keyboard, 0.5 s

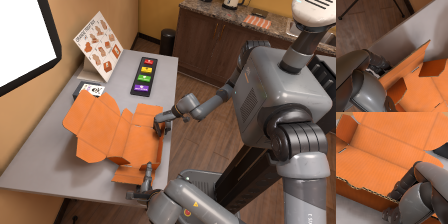R 52 771 571, -7 95 -30, -99 -3 14, 0, tips 16 29 122, 23 42 122, 6 45 122, -13 47 120. L 0 671 303, -9 27 96, 20 -94 28, 92, tips 16 7 123, 29 -101 124, 6 -101 125, -18 -103 121. Base. Camera 804, 9 73 68, 99 -12 0

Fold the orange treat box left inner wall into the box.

R> f1 L> d6 f11 s7 i3 e14 j22 z4 thumb 0 1 0 index 0 -2 -1 middle 0 -1 0 ring 0 1 0
